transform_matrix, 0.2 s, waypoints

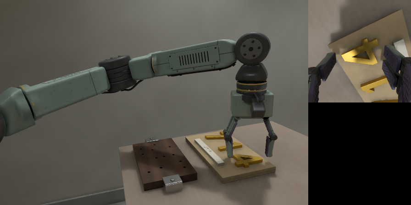R 815 -108 51, 0 0 -100, -84 54 0, 78. Camera 452 -486 320, 30 92 -26, 94 -33 -8
matrix: -0.543 -0.839 -0.002 0.815 -0.839 0.543 -0.001 -0.108 0.002 0.001 -1.000 0.051; gripper: 0.078

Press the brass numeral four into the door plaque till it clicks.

matrix: -0.536 -0.844 -0.002 0.815 -0.844 0.536 -0.001 -0.108 0.002 0.001 -1.000 0.038
